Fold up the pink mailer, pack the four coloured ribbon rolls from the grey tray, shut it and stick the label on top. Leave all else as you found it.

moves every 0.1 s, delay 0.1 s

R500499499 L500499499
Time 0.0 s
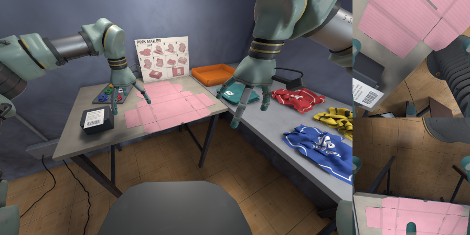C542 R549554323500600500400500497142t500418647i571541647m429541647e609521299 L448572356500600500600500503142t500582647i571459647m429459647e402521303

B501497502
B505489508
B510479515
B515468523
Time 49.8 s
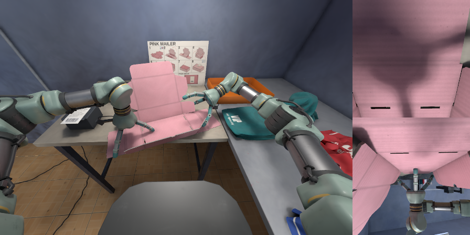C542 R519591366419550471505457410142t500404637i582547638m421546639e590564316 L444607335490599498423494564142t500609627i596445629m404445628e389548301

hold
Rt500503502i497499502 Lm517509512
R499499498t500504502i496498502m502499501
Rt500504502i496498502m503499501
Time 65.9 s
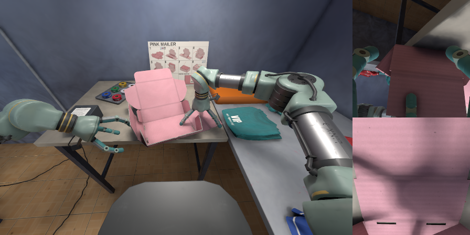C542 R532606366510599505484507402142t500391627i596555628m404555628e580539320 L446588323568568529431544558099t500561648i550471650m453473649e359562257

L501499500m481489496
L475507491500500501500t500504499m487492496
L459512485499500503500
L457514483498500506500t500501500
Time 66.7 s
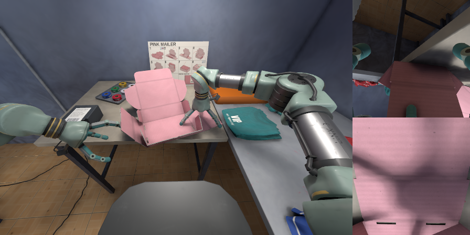C542 R532606366511599505484507402142t500391627i596555628m404555628e580539320 L431594318558577526425537555129t500570646i560465647m433462644e356557246

R501467499501500496500m509495508 L480509492496499512500m506503502
R502464499499500502500m503499502
R503470499497500509500t500501501i498499501m496503496
R504478500495500514500t500502503i496498503m496503496
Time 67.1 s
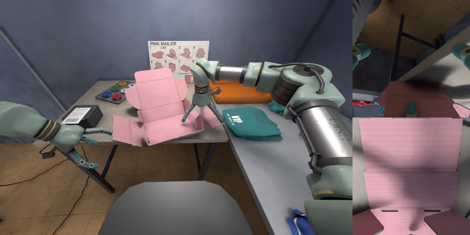C542 R533596366512599505484506401142t500392627i595555629m412551635e581531318 L425598314547585523420530553124t500570647i560465647m439465647e357556244

R505485501494500517500t500504504i498499503m500500499
R505488501493500519500i498499502m501500500
R505490501493500520500i495497503m503498502
R504489501493500521500t500502502i499500500m501499501
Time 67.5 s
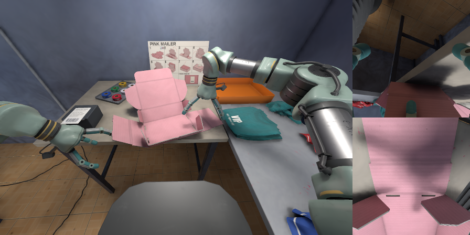C542 R533591366494600498484497401142t500396631i593554632m410552633e586533316 L425598315547585523420530553124t500570647i560465647m439465647e356557244

R504490500493500521500i498499500
R505490501493501520500t500504503i499499501m504498503
R505491501492501520500t500502502i498499501m502499501
R503490500492500520500t500503502i499499501
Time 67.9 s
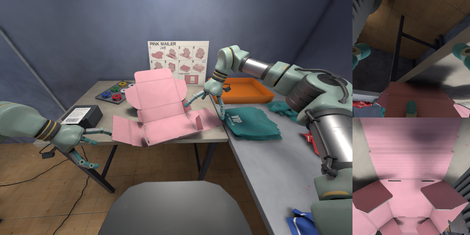C542 R533587367465593487487482403142t500399634i589551634m413550635e593540315 L425598315547585523420530553124t500570647i560465647m439465647e356556244

R500490499493500521500t500505503i494496504m505497503
R496490498493500521500t500499498i500500499m498501498
R492490497492500520500
R488490496492500520500t500495497i505503497m495503497
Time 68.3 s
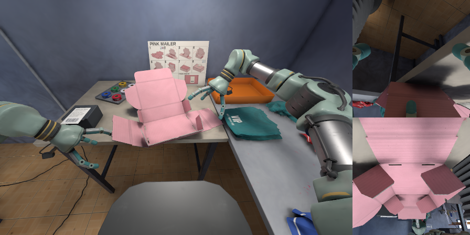C542 R533583367445581480492471405142t500402636i585549636m415549636e594544314 L425598315547585523420530553124t500570647i560465647m439465647e356556244

R486489495492500520500t500497498i503502498m497502498
R485489495492500520500t500497498i503502498m497502498
R485489495492500520500t500498498i502501499
R485489495492500520500t500497497i503502498m497502498
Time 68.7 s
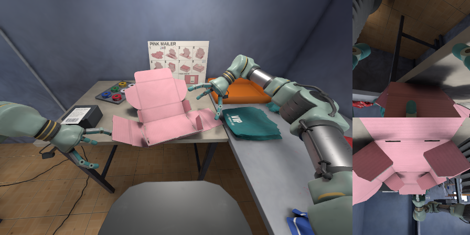C542 R526579365425559471503459409142t500396631i590552632m410552632e593552315 L425598315547585523420530553124t500570647i560465647m439465647e356556244

R485489495493500521500t500498498
R485489495493500521500t500497498i502501498m497502498
R485490495492500520500
R484490495492500520500t500497498i503501498m498501498
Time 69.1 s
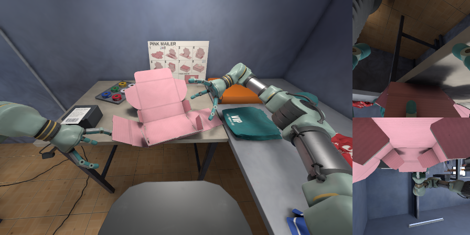C542 R520574364412534466514452413142t500393629i593554631m406554630e591561316 L425598315547585523420530553124t500570647i560465647m439465647e356556244

R484490495492500520500
R485490495493500519500
R490493496495500513500
R496496497
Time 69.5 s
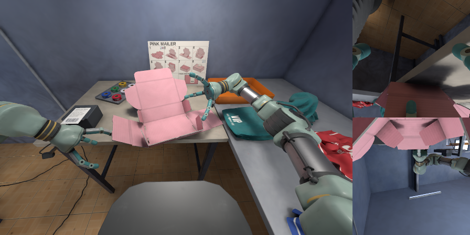C542 R514570362407509464527449418142t500391627i596555629m406554630e588569316 L425598315547585523420530553124t500570647i560465647m439465647e356556244

R500498498499500502500
hold
hold
hold
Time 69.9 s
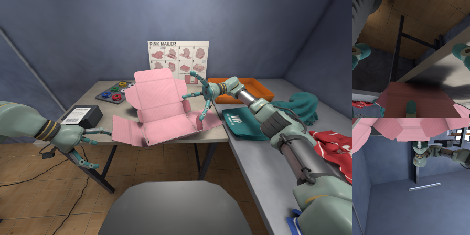C542 R513570362407505464529448419142t500391627i596555629m406554630e588570316 L425598315547585523420530553124t500570647i560465647m439465647e356556244

hold
R502498498
R503498497 L501498498
hold
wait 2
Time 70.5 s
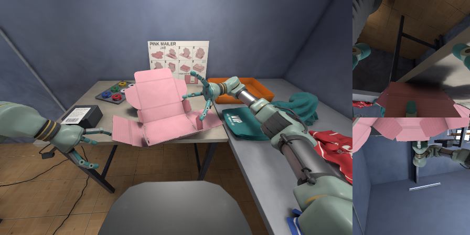C542 R514570362407505464528448419142t500391627i596555629m406554630e589570315 L425598314547585523420530553124t500570647i560465647m439465647e356556244

R501500500t500503502i497499502m501499501
R502500502501499500500t500502501m503498502
R502501503t500504503i494497505m506496505
R501501504t500505504i495497503m505497503
R501501504500499500500t500505504m504498502
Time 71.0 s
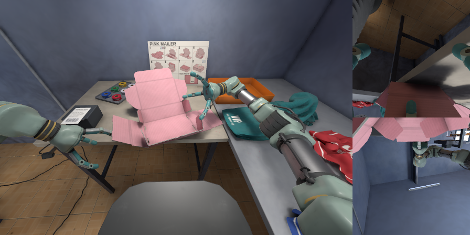C542 R514570363407506463529449419142t500394630i591553632m410552633e586569317 L425598314547585523420530553124t500570647i560465647m439465647e356556244

R501501504t500505504i497498502m502499501
R501503503497499499500t500503502i497498502m503498502
R500506503493499498500t500502502i499499501m501500500
R499507503490500496500t500501500i497498502m503498502
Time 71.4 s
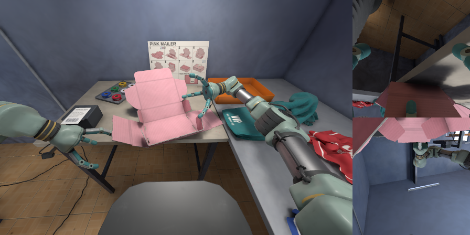C542 R514572365408505462530447421142t500400634i587550635m414549635e581567318 L425598314547585523420530553124t500570647i560465647m439465647e356556244

R499506501490500496500t500500501i500500499m499501500
R502503494i500500499m499501499
R505501485498500499500t500499500i501501499
R507502481502500501500
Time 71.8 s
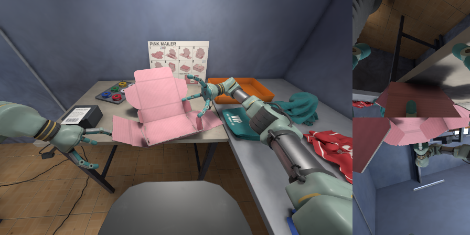C542 R514573366408505461528439426142t500401635i585549635m414550635e582568318 L425598314547585523420530553124t500570647i560465647m439465647e356556244

R508504482504500502500t500500499i501500500m500500501
R506508486507500503500
R504510489510500504500t500503502i497498503m503498503
R503509493508500502500t500500501i497499502m503498502
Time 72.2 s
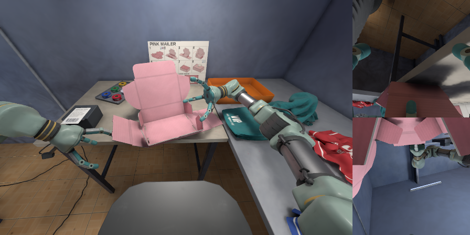C542 R516575361408506462530446421142t500402636i586549635m414550635e590572315 L425598314547585523420530553124t500570647i560465647m439465647e356556244

R502507496t500504502i493496504m507496504
R502505499501500498500t500507504i490492506m511493506
R502505499500500497500m510494506
R502504499500500497500t500504503i495495504m507496504
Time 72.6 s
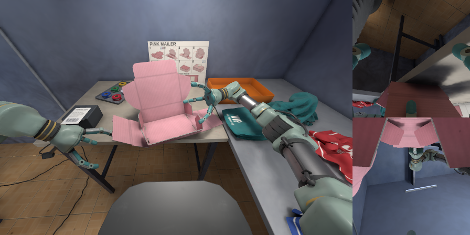C542 R517577360408508462530451418142t500409640i575546641m423544641e590572314 L425598314547585523420530553124t500570647i560465647m439465647e356556244

R502504499500500497500t500509505i491493506m510494506
R501504499500501497500t500513507i488491507m513492507
R501504499500501497500t500512505i489492506m512493506
R501503498500500497500t500508503i491493504m510495504
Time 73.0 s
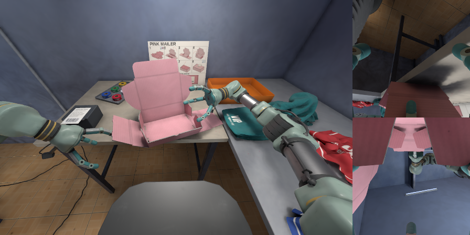C542 R517578360408511462528451417141t500420646i567540647m433539647e591571314 L425598314547585523420530553124t500570647i560465647m439465647e356556244

R501503498501500497500t500505502i494495503m507496503
R500502498501500497500t500505501i494495501m506496501
R500502498501500497500t500505500m505497500
R500502498501500497500t500504500i497497500
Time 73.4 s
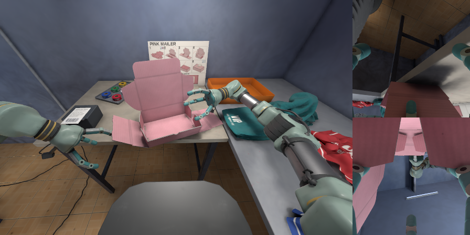C542 R517579360408515463526451417116t500430650i555533651m444532651e591571314 L425598314547585523420530553124t500570647i560465647m439465647e356556244

Rt500504499i497497499m504498499
R500502498501501497500t500505499i496496499m504498499
R500502498501500497500t500505499i496496498m505497498
R500502498501500497500t500506499i495496498m505497498
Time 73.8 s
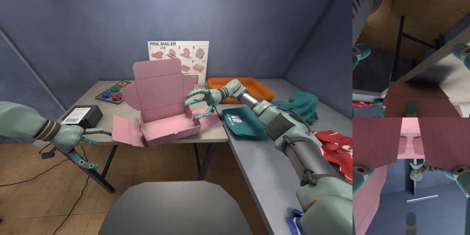C542 R517580360409519463523451416104t500437649i550530650m450529650e592570314 L425598314547585523420530553124t500570647i560465647m439465647e356556244

R499502498501500497500t500507499i495496498m506497498
R499503498501501497500t500509499i494495498m507496498
R499502499502501497500t500510499i493494498m508495498
R500503499501500497500t500506499i496496499m504497499
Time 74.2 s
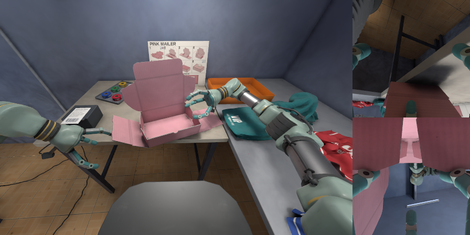C542 R517582360410523464521451415085t500446647i542526647m458524647e592569314 L425598314547585523420530553124t500570647i560465647m439465647e356556244

R500502498501500497500t500502500i500498500m500500499
R500503498501500497500t500499500i503500500m497502500
R500503498502501497500t500499500i504501500
R500504498501500497500i505501500m497502500
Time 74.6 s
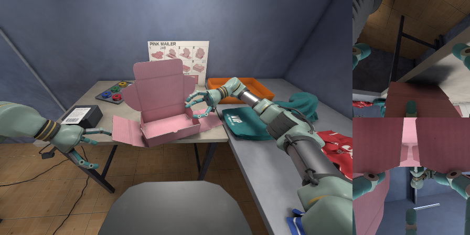C542 R517582360411527464519452415078t500451647i538524647m459524647e593568314 L425598314547585523420530553124t500570647i560465647m439465647e356556244

R500505498501500497500t500502500i504499500m501500500
R500506499i505498500
R500507499501501498500t500504500i503496500m504498500
R500507499i499495500m504498500
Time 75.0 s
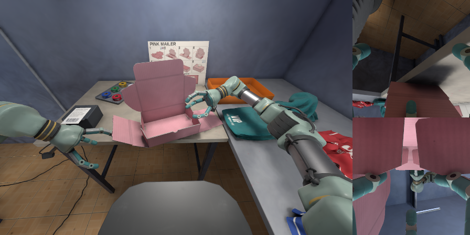C542 R516583360411531465518452414074t500455647i535525646m459524647e593568314 L425598314547585523420530553124t500570647i560465647m439465647e356556244

R500507498t500506499i494492499m509495499
R500507498500501499500t500509498i491490498m513492497
R500506498t500508499i495493499
Rt500502500i501497500m505497499
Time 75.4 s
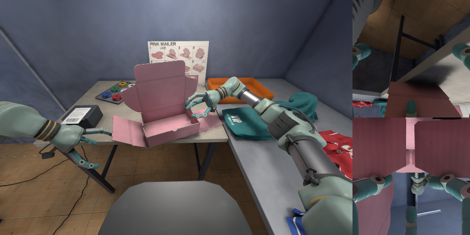C542 R516585360412533466516453413051t500465645i525518644m470518645e593568314 L425598314547585523420530553124t500570647i560465647m439465647e356556244

Rt500497501i506500501m499500501
Rt500495501i508501502m496502502
Rt500494501i508502502
Ri509502502m497502501
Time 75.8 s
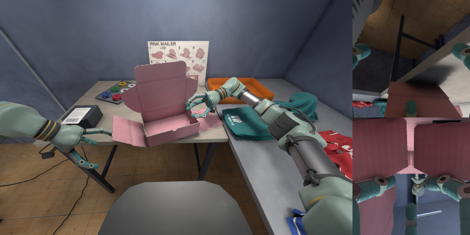C542 R516585360412533466516453413049t500466645i524517645m470517646e593568314 L425598314547585523420530553124t500570647i560465647m439465647e356556244

Rt500495501m497502500
Rt500495501i509502501
Rt500495501m498501500
R501502499501500500500t500495501i509502501 L507496502501500498500
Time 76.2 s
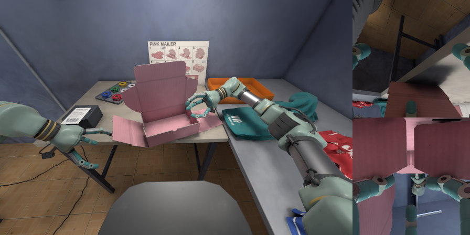C542 R516585360412533466516453413054t500465645i525518645m467519646e594568314 L425598315547585523420530553124t500570647i560465647m439465647e356556244

R501502499502500500500t500494501i510502502m498501501 L520490506503500492500
Rt500493501i511502502m497502501 L531484509505501488500
R501502499501500501500t500493501i511503502m497502500 L537482510505501486500
Rt500493501i512503502 L538482511505502486500t500499500i498501500m503501500
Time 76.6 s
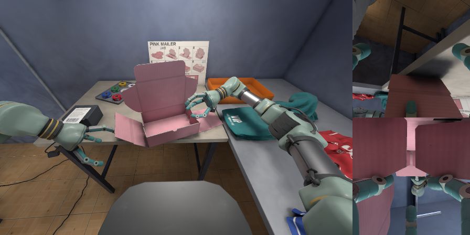C542 R516585360412533467516454413058t500463646i527520645m465520647e594568314 L432594317556579526424536554123t500570647i560465647m439465647e357559248

Rt500492501i514503501m499501500 L537484513506502487500t500494501i491505501m509505501
Rt500492501i514502501 L537487515507503491500t500490502i486508502m514508502
Rt500492501i515502501 L537491518508504497500t500486501i482511501m517510501
Ri515501501 L538495520509505502500i488507500m512507500
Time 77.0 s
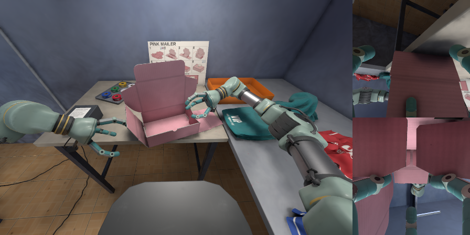C542 R516584360411532467516455412065t500460646i531522646m463522647e594568314 L446589323567568529431542560102t500562648i550471648m451472648e360564257

Rt500493501i515501501 L538497522509506504500t500489499i488507498m511507498e520512545
Ri516500501 L535498519508505505500t500503498i508495498m491495498e519507541
Ri516499501 L528499516506504506500t500505499m486492499
L522500511504502508500t500502499i507496499m486492499
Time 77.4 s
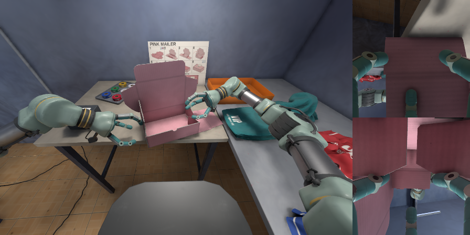C542 R516584360411532467516455412069t500457647i534523646m463522647e594568314 L459588330566568532434531568084t500555647i543475647m461477646e367567272

Ri516498501 L517501508503501509500t500498500m488494499
Rt500496500i516499501 L515502506502501510500t500494500i496503500m501501500
Ri517499501 L514503505502501510500t500496500i495503500m507504500
L512503504501499512500t500493500i490505500m514508500
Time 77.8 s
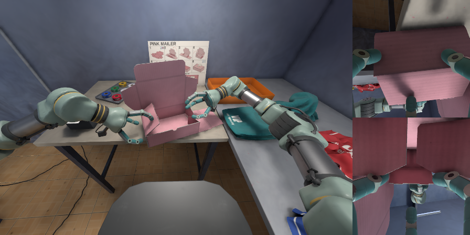C542 R516584360411532467516455412069t500456647i535522646m463522647e594568314 L464588334559574533433522571092t500553646i546474646m451472646e372565282

Rt500497500i518499500 L509503502500497516500t500488499i484509498m519511498
L507503500498496520500t500489499m516509499
Rt500498500i519499500 L507504500498496522500t500485498i481510497m519511497
L507506500497495523500t500486497i481508496m517510496
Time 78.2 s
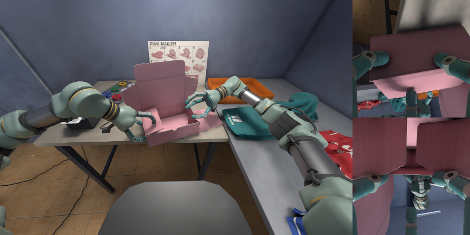C542 R516584360411532467516454412069t500455647i535521646m463522647e594568314 L467590334542584534428508569066t500542646i537482645m465480645e381557293

L507508499497495523500t500486497i482507496m516509496
Rt500499500i519499500 L507510497496495521500t500495499i492500499m507503499
Ri520499500 L506511496496495519500t500501501i500496501m500499501
Rt500500499 L505512495496496517500
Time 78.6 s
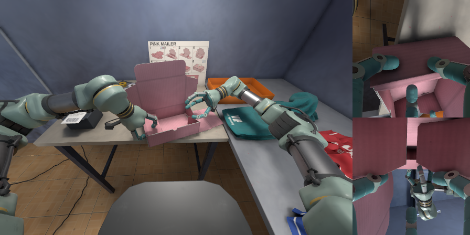C542 R516584360411532467516454413070t500455647i535522646m463522647e594568314 L467592334515593532424490564045t500534644i527489643m474487644e392547303

Rt500501500 L503512495496496516500
L502511494497497514500
Ri521499500 L501510494498497510500
Ri521498500 L500509494499498507500t500495500i495500500m506502499
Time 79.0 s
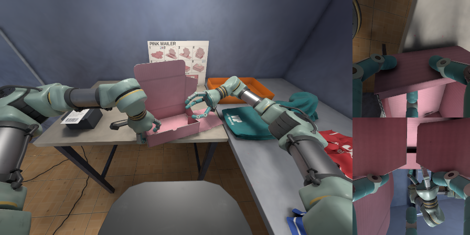C542 R516584360411532467516454413069t500457646i535522646m463522647e593568314 L468596332497596529424479561052t500536646i529485645m470485645e400543308

Ri522498500 L498507494500499504500
L498506495500499503500t500496500i496501500
L498505496501500502500t500496500i496502500m507501500
Ri523498500 L499503496m507501500
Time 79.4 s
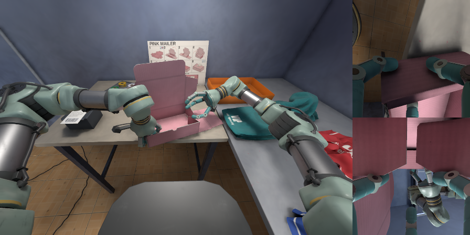C542 R516584360411532467516454413069t500457647i535522646m463522647e593568313 L467599330490595529424474559044t500531645i525486645m473487645e404542310

L499501497t500496499i496502499m507502499
Lt500495499i495503499m508503498
Ri524498500 Lt500495499i494503499m509503498
Rt500501500 Lt500495499i494503498m509504497
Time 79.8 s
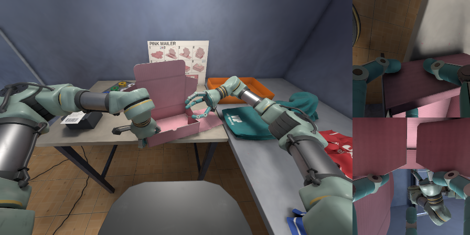C542 R516584360411532467516454413069t500457647i536522646m463522647e593568313 L467600330489595529424473560034t500526645i521488644m477488645e403542310

Lt500495499i493504498m510504497
Lt500494498i492504497m510505496
Ri524497499 Lt500495499i494503498m509504497
Ri525497499 L500498500i495502499
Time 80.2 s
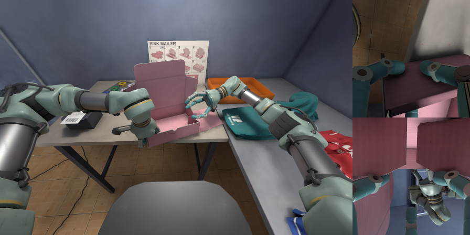C542 R516584360411532467516453413069t500457647i536522647m463522647e594568313 L467600330489595529424473560022t500521644i516492643m483491644e404542310

Lt500496500i495502499m507503498
Li495502499
Lt500496499i494502498m506504498
Ri525497499 Lt500495498m507504497
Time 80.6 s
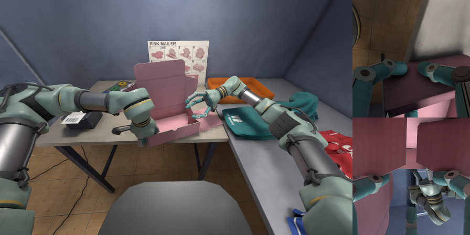C542 R516584360411532467516453413069t500457647i536522647m463522647e594568314 L467600330489595529424473560018t500519644i515494643m486492644e403542310

Lt500495499
Ri526497499 Lt500496499i495501499m505503498
Lm504503499
Lt500499500i498499500m501501500
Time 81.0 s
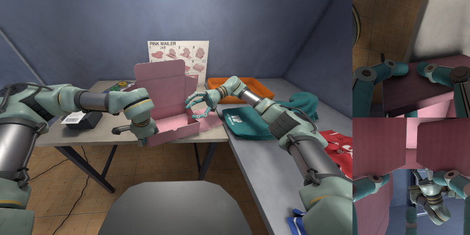C542 R516584360411532466516453413069t500457647i536522647m463522647e594568314 L467600330489595529424473559014t500517644i513494643m488493644e403542310

R500500498502500499500 Lt500495498i493502497m506504497
R499490498 Lt500489495i486506493m513508492
R495483496503500496500t500505499i500495499m507496499 Lt500484491i480509487m519512486
R489482494505500492500t500518496i474488493m522487493 L501499499i482508488m520512486
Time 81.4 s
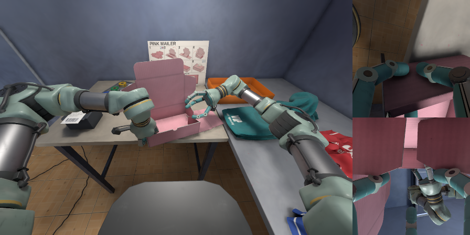C542 R515581360412533467516454413074t500458647i545519647m463521647e594566314 L467600330489595529424473560009t500514643i510497642m489493644e403542309

R483482491507500488500t500522494i461486489m527484490 Lt500486493i485504491m522514485
R479484490508501486500t500529489i459482480m533481482 Lt500485493i485502492m524515483
R477486489508501485500t500495503i506506504m492505505 Lt500485492i484502491m524516481
R477487489507501485500t500487507m482510510 Lt500485491i483503490m525518479
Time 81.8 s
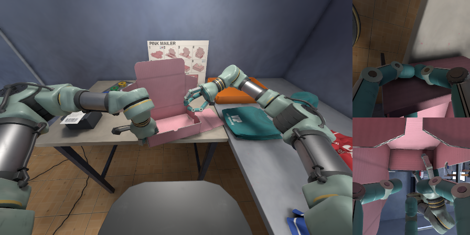C542 R509576357418549471508459409003t500486638i506503634m494503635e593558315 L467600330489595529424473559005t500511643i507500640m489492644e403542309

R476488490507500485500t500488507i516510511m484510510 Lt500484490i482503489m526519478
R474489490507500485500i505503503m495503503 Li481503488m527519477
R470492489507500484500t500484501i497499501m503498501 Lt500483490i480503488m528519476
R465495489507501484500t500470499i496498500 Lt500483489i479503487m529520475
